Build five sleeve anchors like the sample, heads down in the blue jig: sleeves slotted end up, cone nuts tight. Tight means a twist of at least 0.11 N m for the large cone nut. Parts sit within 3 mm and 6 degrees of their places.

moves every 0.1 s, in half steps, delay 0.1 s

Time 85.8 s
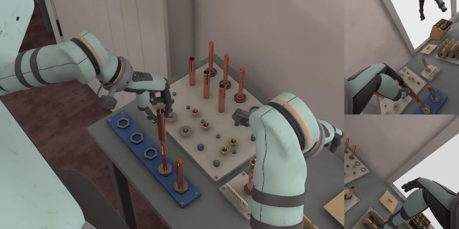C551 R554680373500600500580500560081t513490603i518589604m503590605e526686305 L492699412515597480411505455004t513471604i513448605m506462553e398685427

L499510498
L499508498
L499506498
L499506498
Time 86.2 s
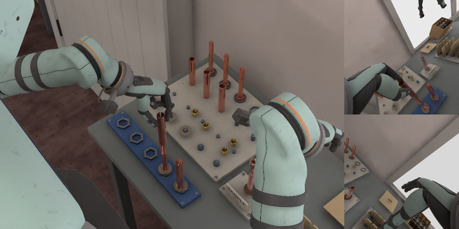C551 R554680373500600500580500560081t513490603i518589604m503590605e526686305 L493701412515597480411505455004t513471604i513448605m506462553e397685426

L498504497
L498500497
L499498498
hold
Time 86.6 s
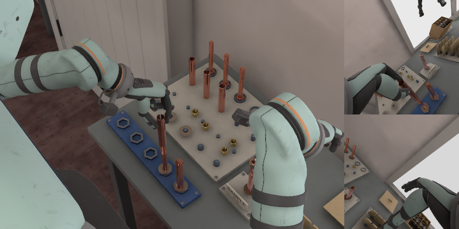C551 R554680373500600500580500560081t513490603i518589604m503590605e526686305 L492703412515597480411505455004t513471604i513448605m506462553e396686425

hold
L499506498
L498518497
L496534497502500499500
